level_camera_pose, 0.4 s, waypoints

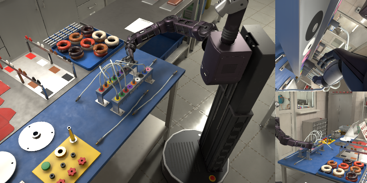R -92 932 1080, -74 24 -63, 65 0 -76, 29, tips 13 19 104, 20 60 106, 5 59 105, -8 34 55, -18 33 48. Base. Camera 1077, 0 73 68, 100 0 0
R477733520426524437565500424029t500500500i500500500m500500500r500500500l500500500 B500500500

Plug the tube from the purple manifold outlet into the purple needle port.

R485718537409526469532498405029l501500502
